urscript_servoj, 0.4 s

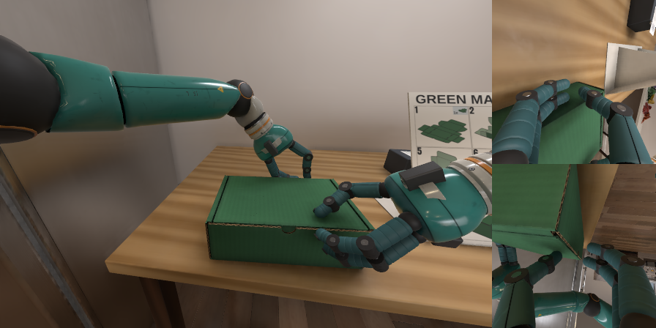R joints 62 69 -75 115 -67 22 28, 413 -75 90, 16 80 -57, -98 5 -20, 34, tips 0 -27 144, 12 27 146, -12 21 145. L joints 75 21 -53 53 -88 60 -60, 597 -65 74, 10 -64 -76, -8 -77 63, 13, tips 0 15 146, 12 -14 146, -12 -14 146. Torso joints 480. Base. Head 8 23. Camera 200 13 270, 91 13 -39, 14 -99 0
servoj([1.0814, 1.2126, -1.3102, 2.0069, -1.1770, 0.3812, 0.4862]) # right
rq_move(187) # right
set_thumb([0.000, -0.027, 0.144]) # right
set_index([0.012, 0.027, 0.146]) # right
set_middle([-0.012, 0.021, 0.145]) # right
servoj([1.3003, 0.3750, -0.9320, 0.9284, -1.5415, 1.0385, -1.0463]) # left
rq_move(230) # left
set_thumb([0.000, 0.015, 0.146]) # left
set_index([0.012, -0.014, 0.146]) # left
set_middle([-0.012, -0.014, 0.146]) # left
set_torso([0.480])
set_base([0.000, 0.000, 0.0000])
set_head([0.1389, 0.4009])

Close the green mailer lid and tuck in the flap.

servoj([1.0711, 1.1966, -1.3055, 1.9838, -1.1582, 0.4006, 0.4757]) # right
set_thumb([0.000, -0.026, 0.144]) # right
set_middle([-0.012, 0.022, 0.145]) # right
servoj([1.3014, 0.3742, -0.9314, 0.9256, -1.5409, 1.0391, -1.0478]) # left
set_index([0.012, -0.015, 0.146]) # left
set_base([0.000, 0.000, -0.0002])
set_head([0.1366, 0.4007])
